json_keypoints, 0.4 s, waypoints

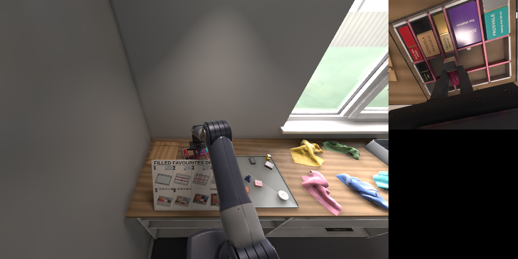R 644 123 76, 1 1 -100, 24 -97 -1, 21. Base. Camera 27 153 825, 77 -1 -64, -1 -100 0
{"arm": {"points": [643.5, 122.4, 195.9, 639.4, 143.2, 76.1, 649.3, 103.5, 75.8]}, "base": [0.0, 0.0, 0.000]}

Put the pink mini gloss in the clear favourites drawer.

{"arm": {"points": [641.7, 121.9, 176.9, 640.1, 132.5, 57.0, 645.0, 113.1, 56.9]}, "base": [0.0, -0.2, 0.000]}
